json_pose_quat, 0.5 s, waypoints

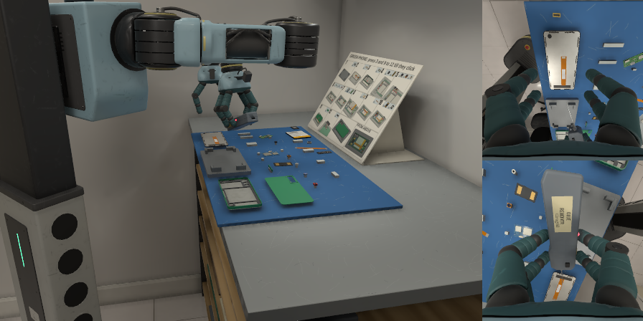R 387 -161 120, -10 -22 -97, -93 36 1, 31, tips 19 -24 131, 19 24 131, -19 26 131, -19 -25 130. L 488 30 113, -9 -10 -99, 76 -65 0, 65, tips 19 39 131, 19 -42 131, -19 -42 131, -19 42 131. Base. Camera -466 -881 401, 72 60 -33, 64 -77 -1
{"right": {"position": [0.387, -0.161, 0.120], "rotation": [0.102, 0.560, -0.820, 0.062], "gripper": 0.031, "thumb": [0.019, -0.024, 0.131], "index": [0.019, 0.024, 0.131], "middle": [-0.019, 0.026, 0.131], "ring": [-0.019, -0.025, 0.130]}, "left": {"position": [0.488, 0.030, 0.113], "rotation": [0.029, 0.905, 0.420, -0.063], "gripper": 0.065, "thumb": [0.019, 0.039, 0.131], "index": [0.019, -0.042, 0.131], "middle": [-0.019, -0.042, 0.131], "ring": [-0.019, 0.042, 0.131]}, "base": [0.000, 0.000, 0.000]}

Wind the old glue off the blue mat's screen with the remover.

{"right": {"gripper": 0.017, "thumb": [0.019, -0.006, 0.125], "index": [0.019, -0.009, 0.115], "middle": [-0.019, -0.004, 0.120], "ring": [-0.019, 0.007, 0.115]}, "left": {"position": [0.488, 0.031, 0.113], "gripper": 0.048, "thumb": [0.019, 0.030, 0.131], "index": [0.019, -0.033, 0.131], "middle": [-0.019, -0.033, 0.131], "ring": [-0.019, 0.033, 0.131]}}
